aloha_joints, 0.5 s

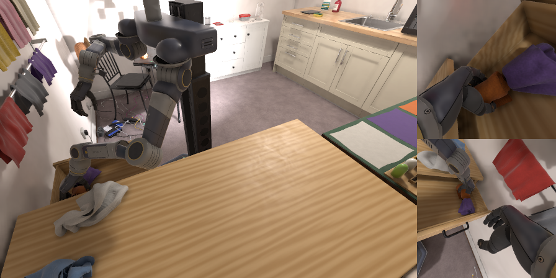R joints 67 85 -91 132 61 -65 43, 386 -150 932, 0 0 -100, 90 44 0, 40, tips 15 19 124, 21 74 125, 4 75 125, -13 75 122, -28 77 109. L joints 28 57 -97 72 27 -56 49, 573 105 704, -2 16 -99, -98 20 6, 53, tips 14 -13 124, 21 -81 125, 4 -81 125, -13 -81 122, -28 -84 109. Torso joints 530. Base. Camera 377 834 1449, -42 -61 -67, -81 59 -3
[0.484, 0.990, -1.685, 1.253, 0.469, -0.973, 0.860, 0.55, 0.014, -0.013, 0.124, 0.021, -0.081, 0.125, 0.004, -0.081, 0.125, -0.013, -0.081, 0.122, -0.028, -0.084, 0.109, 1.166, 1.482, -1.580, 2.299, 1.072, -1.129, 0.757, 0.42, 0.015, 0.019, 0.124, 0.021, 0.074, 0.125, 0.004, 0.075, 0.125, -0.013, 0.075, 0.122, -0.028, 0.077, 0.109, 0.530, 0.000, 0.000, 0.000]

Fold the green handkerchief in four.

[0.487, 1.003, -1.677, 1.263, 0.526, -1.010, 0.823, 0.71, 0.015, -0.004, 0.124, 0.021, -0.089, 0.125, 0.004, -0.089, 0.125, -0.013, -0.090, 0.122, -0.028, -0.091, 0.108, 1.166, 1.482, -1.580, 2.299, 1.072, -1.129, 0.757, 0.42, 0.015, 0.019, 0.124, 0.021, 0.073, 0.125, 0.004, 0.074, 0.125, -0.013, 0.076, 0.122, -0.027, 0.078, 0.109, 0.530, 0.000, 0.000, 0.000]
